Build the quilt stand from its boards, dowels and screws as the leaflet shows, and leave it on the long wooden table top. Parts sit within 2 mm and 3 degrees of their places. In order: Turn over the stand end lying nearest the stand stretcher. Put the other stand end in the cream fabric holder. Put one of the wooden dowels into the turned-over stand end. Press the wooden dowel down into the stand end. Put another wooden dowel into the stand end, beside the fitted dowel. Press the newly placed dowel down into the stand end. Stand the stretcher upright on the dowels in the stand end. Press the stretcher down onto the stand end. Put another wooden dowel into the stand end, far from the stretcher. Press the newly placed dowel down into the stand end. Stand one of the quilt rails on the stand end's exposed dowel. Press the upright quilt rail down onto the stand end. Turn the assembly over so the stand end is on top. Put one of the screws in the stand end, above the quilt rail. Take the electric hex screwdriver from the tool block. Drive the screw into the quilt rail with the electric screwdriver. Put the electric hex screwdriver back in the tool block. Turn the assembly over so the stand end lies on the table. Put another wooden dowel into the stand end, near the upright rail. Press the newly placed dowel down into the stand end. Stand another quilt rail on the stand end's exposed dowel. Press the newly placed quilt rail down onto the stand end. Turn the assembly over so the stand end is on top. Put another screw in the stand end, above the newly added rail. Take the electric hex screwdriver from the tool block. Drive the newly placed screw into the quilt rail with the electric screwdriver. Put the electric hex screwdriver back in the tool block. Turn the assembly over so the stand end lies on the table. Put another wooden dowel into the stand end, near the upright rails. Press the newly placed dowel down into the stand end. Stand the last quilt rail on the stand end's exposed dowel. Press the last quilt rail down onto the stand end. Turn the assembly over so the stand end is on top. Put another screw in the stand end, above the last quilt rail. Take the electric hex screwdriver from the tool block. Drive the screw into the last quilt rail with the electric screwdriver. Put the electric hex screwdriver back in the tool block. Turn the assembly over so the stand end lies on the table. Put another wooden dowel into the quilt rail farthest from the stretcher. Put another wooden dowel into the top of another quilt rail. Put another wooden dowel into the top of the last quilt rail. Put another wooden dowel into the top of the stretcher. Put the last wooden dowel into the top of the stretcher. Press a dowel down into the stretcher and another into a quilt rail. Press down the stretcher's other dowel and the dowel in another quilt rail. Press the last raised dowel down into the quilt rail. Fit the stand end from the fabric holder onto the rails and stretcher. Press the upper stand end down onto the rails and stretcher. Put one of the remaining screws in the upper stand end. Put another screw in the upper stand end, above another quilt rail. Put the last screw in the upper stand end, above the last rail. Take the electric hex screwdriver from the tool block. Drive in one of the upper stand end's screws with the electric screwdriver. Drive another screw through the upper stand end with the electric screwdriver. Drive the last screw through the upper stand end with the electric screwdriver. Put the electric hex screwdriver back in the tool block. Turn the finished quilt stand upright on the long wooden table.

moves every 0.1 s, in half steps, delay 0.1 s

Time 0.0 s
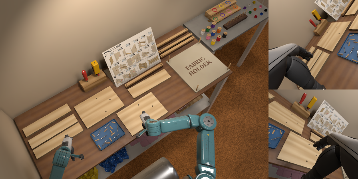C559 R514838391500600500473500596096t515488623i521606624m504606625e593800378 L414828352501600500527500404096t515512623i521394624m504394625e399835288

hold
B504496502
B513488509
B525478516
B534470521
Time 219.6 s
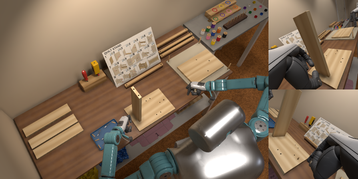C559 R587846450462592492420472552000t521544580i517548624m506544574e684774422 L493841393542589520502521402006t518468607i518438608m506457574e472811288

L500500500
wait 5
L498500500
hold
hold
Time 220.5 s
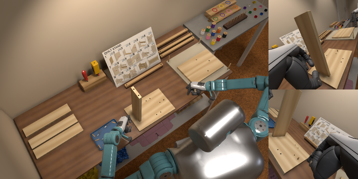C559 R587846450462592492420472552000t521544580i517548624m506544574e684774422 L493841393542589520502521402006t518468607i518438608m506457574e472811288

hold
B500503497
B499511489
B497522477
B496534465
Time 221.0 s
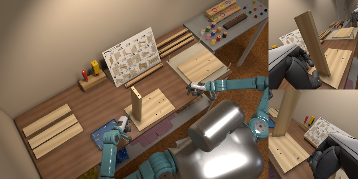C559 R587846448462592493421472555000t521544580i517548624m506544574e683774416 L492841394542589518499521402006t518468607i518438608m506457574e467811290

R496498498 B496544455
B496552447
B495559441
B495563436
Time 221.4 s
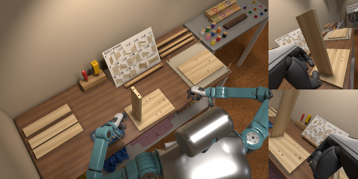C559 R586846439461592498429471565000t521544580i517548624m506544574e676774392 L484841399544589513486521403006t518468607i518438608m506457574e442811301

B495564434
B495564434
B496561437
B496557442
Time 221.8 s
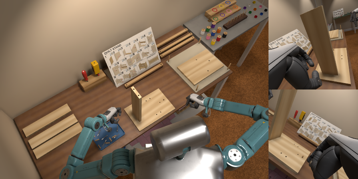C559 R582846427462592506444472577000t521544580i517548624m506544574e661774363 L474841407546589503467521408006t518468607i518438608m506457574e414811320

B496550449
B496541457
B497530467
L504500500 B498519479
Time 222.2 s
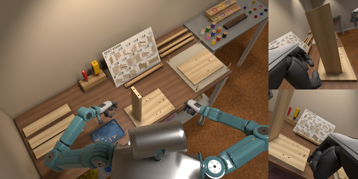C559 R577846419463592512456472585000t521544580i517548624m506544574e648774345 L468841415546589497454521414006t518468607i518438608m506457574e397811336

B499508491
hold
hold
hold
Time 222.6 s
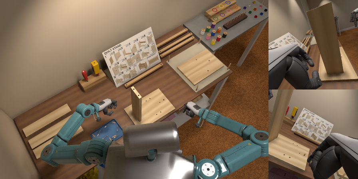C559 R577846417464592513458472586000t521544580i517548624m506544574e646774343 L468841417546589495451521415006t518468607i518438608m506457574e396811338

hold
hold
Lt500503504i499497505m500500504
Lt500513513i498484515m499497519
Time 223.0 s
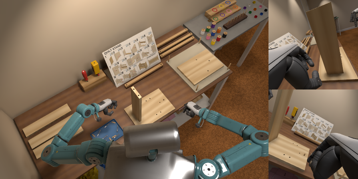C559 R577846417464592513458472586000t521544580i517548624m506544574e646774343 L468841417546589496451521415007t518469608i518437609m506457574e396811338

Lt500529517i500470516m498478541
Lt498538512i504464509m497453546
Lt498530504i503477502m499441530
Lt498516499i504490500m500463510
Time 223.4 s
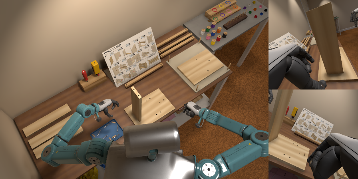C559 R577846417464592513458472586000t521544580i517548624m506544574e646774343 L468841417546589496451521415073t517502625i519402625m504426622e396811338

Lt499506499i502495499m501479500
hold
L498500500t500498501i500504501m500502500
L482506500500494502500t500493501i500504501m500504500
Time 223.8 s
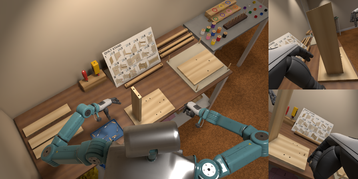C559 R577846417464592513458472586000t521544580i517548624m506544574e646774343 L467841417546589496451521415096t515511623i521396625m504396626e396811338

L460512501498488504500t500491501i500505501m500504500
L436520503495482508500t500494501i500505500m500504500
L415526503495478510500m500504500
L401530504495472512500
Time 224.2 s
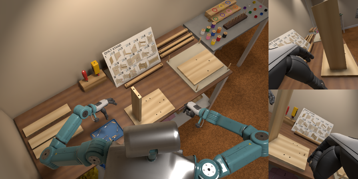C559 R577846417463592513458472586000t521544580i517548624m506544574e646774343 L457844417543590498459517410087t515504624i521403626m504401626e395809331

L393532505493470511500
L389534505493468511500
L387534504493468513500t500500499
L389534505493468513500t500496501i500505501m500503500
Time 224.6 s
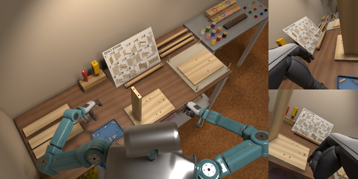C559 R577846417463592513458472586000t521544580i517548624m506544574e646774343 L435851418536593502479511403085t516503625i521404626m504403626e395809323

L389532507495470514500t500500499i501500500m500501500
L389534507495470514500t500496501i500503501m500501500
L389534507493468513500t500487501i500508501m500504500
L389534505493468513500t499502500i500498500m500499500
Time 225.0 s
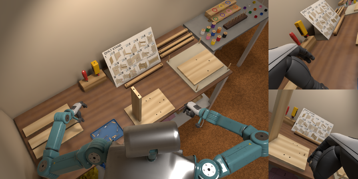C559 R577846417464592513458472586000t521544580i517548624m506544574e646774343 L411858419526596505500505400080t516500625i521406626m504405626e395809321

L389532507495468514500t499505499
L389532507495468514500i500494499
L389534507493468513500t500503499i500498499
L389534507493470513500
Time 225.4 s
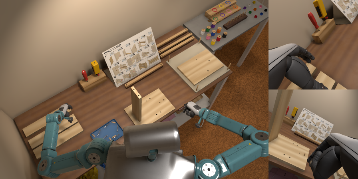C559 R577846417464592513458472586000t521544580i517548624m506544574e646774343 L384866420515599505526501403083t515502625i521404626m504404626e395809325

L389534507493470513500
L389532507495468514500
L391532507495468514500
L403528506495472512500
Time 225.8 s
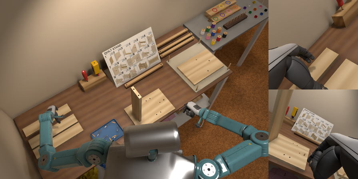C559 R577846417464592513458472586000t521544580i517548624m506544574e646774343 L363872421507600503544499410084t515502625i521404625m504404626e395809333

L419524505495478512500
L441516505497484510500
L461510505497490506500
L482506502
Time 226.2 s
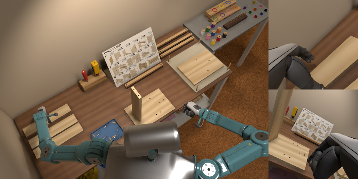C559 R577846417464592513458472586000t521544580i517548624m506544574e646774343 L348877422501600500557500418084t515502625i521404625m504404626e396810342

L494502501500498502500
hold
hold
hold
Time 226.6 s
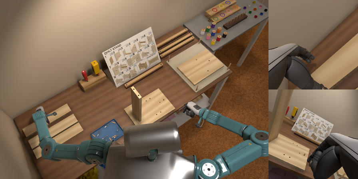C559 R577846417464592513458472586000t521544580i517548624m506544574e646774343 L346877422500600500558500419084t515502625i521404625m504404626e396810343

hold
hold
L502500498
hold
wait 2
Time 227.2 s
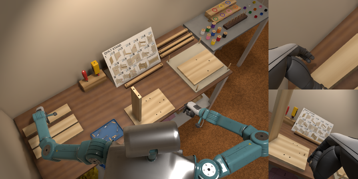C559 R577846417464592513458472586000t521544580i517548624m506544574e646774343 L347877422500600500558500419084t515502625i521404625m504404626e396810342

L500528500
L500552500
L500558502
L498546502
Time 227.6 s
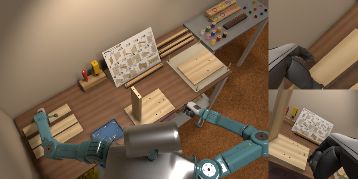C559 R577846417464592513458472586000t521544580i517548624m506544574e646774343 L347886422500600500558500419084t515502625i521404625m504404626e399813346

L498530500
L500516500
L500506500
hold
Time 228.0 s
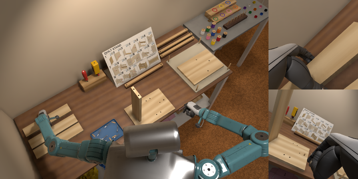C559 R577846417464592513458472586000t521544580i517548624m506544574e646774343 L347890422500600500558500419084t515502625i521404625m504404626e401815350

hold
L498500498t500498500i500503500m500502500
Lt500492500i500508500m500508500
L498500500500498498500t500489500i500512500m500512500
Lt500489500i500512500m500512500
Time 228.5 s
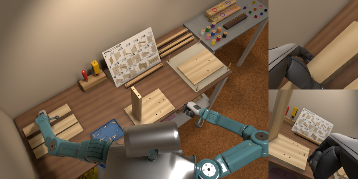C559 R577846417464592513458472586000t521544580i517548624m506544574e646774343 L346890422501600500559500419067t515495625i521413625m504413626e401815350

L500500500500500500500t500494500i500505500m500505500
Lt501493500i500504500m500502499
Lt501477499i499513500m500506499
Lt502463494i499523497m500512498
Lt502460493i499525497m500513498
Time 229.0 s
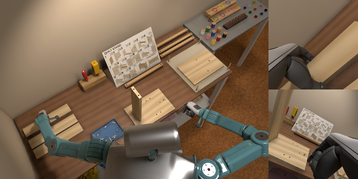C559 R577846417464592513458472586000t521544580i517548624m506544574e646774343 L346890422500600500559500419064t515493625i521414626m504414625e401815350

Lt503460491i500527495m500515497
hold
L500494500
L500486500i499527496
L500468502
L500450502
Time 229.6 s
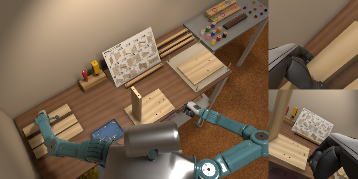C559 R577846417464592513458472586000t521544580i517548624m506544574e646774343 L346889422500600500559500419064t515493624i521415625m504414625e399814348

L500432500
L500420500e467458467
L502434500
L502466500
